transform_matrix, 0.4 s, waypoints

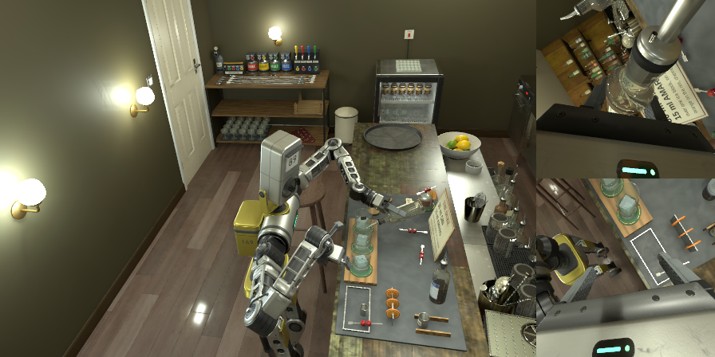R 277 -232 222, 18 46 -87, 94 -35 0, 110. L 530 97 182, 88 -42 -22, 13 67 -73, 55. Base. Camera 361 -1300 1249, -22 82 -54, 98 20 -8
right matrix: 0.306 0.936 0.176 0.277 0.812 -0.353 0.464 -0.232 0.496 0.001 -0.868 0.222; gripper: 0.110
left matrix: -0.453 0.134 0.881 0.530 -0.613 0.670 -0.417 0.097 -0.647 -0.730 -0.221 0.182; gripper: 0.055
base: 0.000 0.000 0.000

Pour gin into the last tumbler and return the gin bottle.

right matrix: 0.306 0.936 0.177 0.276 0.812 -0.353 0.464 -0.232 0.496 0.002 -0.868 0.223
left matrix: -0.609 -0.095 0.787 0.540 -0.659 0.612 -0.437 0.100 -0.440 -0.785 -0.435 0.146; gripper: 0.045
